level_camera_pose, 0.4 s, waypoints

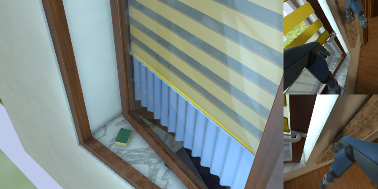R -79 781 1419, 0 100 0, -100 0 -5, 154, tips 26 -17 196, 37 167 199, 7 168 200, -22 168 194. L 164 782 1110, 0 100 0, 100 0 5, 154, tips 26 17 196, 37 -167 198, 7 -168 200, -22 -169 194. Camera 2129, -2 65 76, 100 4 0
R480695605500600500400500495154t500500500i500500500m500500500r500500500 L541696527500600500600500505154t500500500i500500500m500500500r500500500

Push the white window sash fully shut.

L541696527500600500600500505132i493500499m501570477r500566490
